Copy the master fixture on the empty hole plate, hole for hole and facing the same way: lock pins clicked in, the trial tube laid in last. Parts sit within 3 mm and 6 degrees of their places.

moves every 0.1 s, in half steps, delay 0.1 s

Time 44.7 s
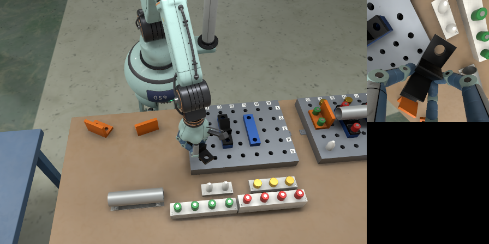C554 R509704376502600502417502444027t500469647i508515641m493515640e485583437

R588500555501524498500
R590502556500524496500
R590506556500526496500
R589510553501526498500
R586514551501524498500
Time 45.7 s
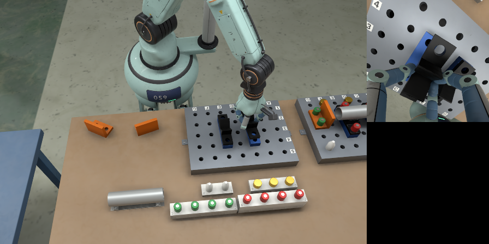C554 R554715405503600501401503487027t500469647i508515641m493515640e507588439

R504522505
R497504501499502497500
hold
hold
R501500498502500497500
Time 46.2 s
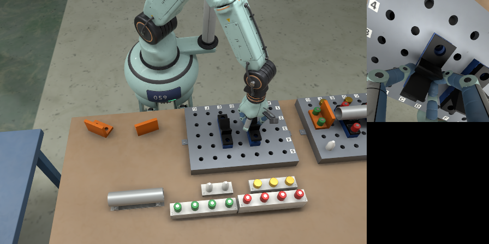C554 R555720406504600500401504491027t500469647i508515641m493515640e508590438

R501506498502500492500
R498508499
R498506499
R500502500
R500500500
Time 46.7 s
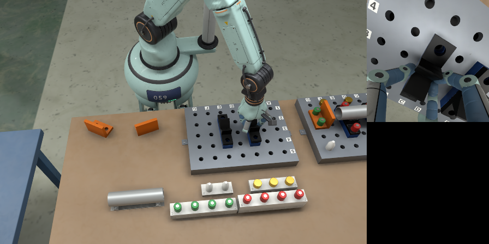C554 R556722406507600502401507491027t500469647i508515641m493515640e509591437

hold
R500498500
hold
hold
R500498500t500528488i489486491m510486492
